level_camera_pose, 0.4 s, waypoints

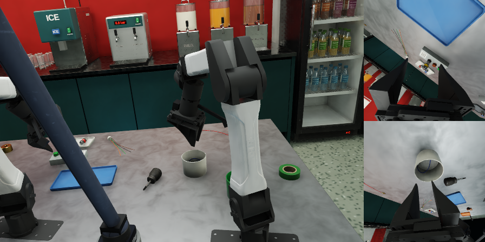R 6 417 816, -25 95 16, -41 4 -91, 33. L -449 407 855, 26 82 51, -88 42 -22, 75. Camera 527, -4 39 92, 100 9 0
R501604454475595516459504409033 L388602464526582551412542478075

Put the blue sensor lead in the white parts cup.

R499598459449578536445502417038
